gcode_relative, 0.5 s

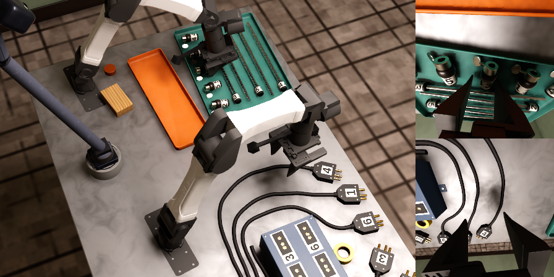R 397 -296 950, 1 0 -100, 0 100 0, 75. L 429 162 841, 20 -4 -98, 21 98 1, 47. Camera -216 -974 2376, 28 49 -83, 88 -48 1

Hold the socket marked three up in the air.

T2 G91 G1 X-0.3 Y0.1 Z-4.1 A-0.1 B-0.2 C0.1 S38.3
